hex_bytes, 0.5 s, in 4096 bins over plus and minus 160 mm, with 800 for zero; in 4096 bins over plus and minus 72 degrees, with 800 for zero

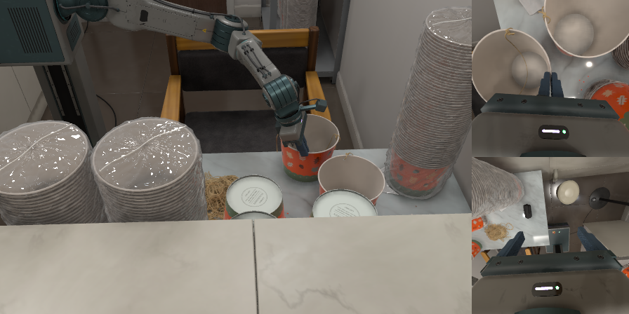R -606 506 654, 0 100 0, -100 0 -1, 110. L 165 880 924, 36 93 -2, -24 7 -97, 3. Camera 1028, -2 70 72, 100 2 0

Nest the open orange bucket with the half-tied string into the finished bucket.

8008048018008008000009DD8033227D8804867FFF
